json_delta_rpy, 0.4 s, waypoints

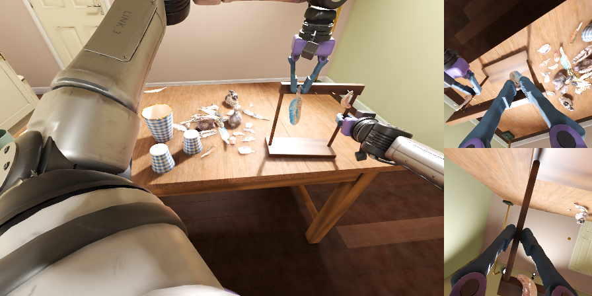R 735 196 143, 73 61 -33, -64 77 1, 11. L 578 298 262, 2 1 -100, -64 76 -1, 9. Camera 95 63 481, 48 56 -67, 76 -65 0

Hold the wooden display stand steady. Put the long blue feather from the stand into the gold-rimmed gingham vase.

{"right": {"position": {"x": 2.8, "y": -2.9, "z": -0.1}, "rotation": {"roll": -0.2, "pitch": -0.1, "yaw": -0.6}, "grip": 0.00}, "left": {"position": {"x": -1.3, "y": 1.6, "z": 3.1}, "rotation": {"roll": 0.2, "pitch": 0.0, "yaw": 0.1}, "grip": 0.07}}
